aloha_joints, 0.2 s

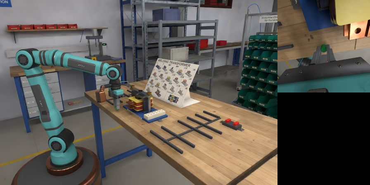R joints 56 -16 120 0 76 137, 299 -349 30, 0 0 -100, -22 -98 0, 19. Base. Camera -443 -1233 495, 70 65 -31, 67 -74 -3
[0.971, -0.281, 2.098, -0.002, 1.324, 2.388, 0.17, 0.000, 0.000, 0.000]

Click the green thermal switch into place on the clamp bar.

[0.970, -0.287, 2.059, -0.002, 1.369, 2.389, 0.00, 0.000, 0.000, 0.000]
